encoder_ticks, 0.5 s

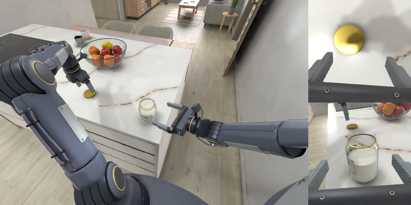R joints -31 30 -10 126 112 50 23, 385 117 113, 22 95 -22, 97 -23 1, 110. L joints 38 23 -3 69 -10 71 133, 425 573 84, 10 0 -99, -13 -99 -1, 91. Torso joints 526. Camera 46 30 578, 62 23 -75, 35 -94 0
1695,2394,1937,3483,3321,2616,2306,110,2482,2305,2018,2828,1930,2861,3559,91,526

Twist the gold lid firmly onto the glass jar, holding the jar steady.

1710,2433,1945,3471,3335,2661,2279,110,2464,2370,2005,2759,1892,2917,3557,91,526
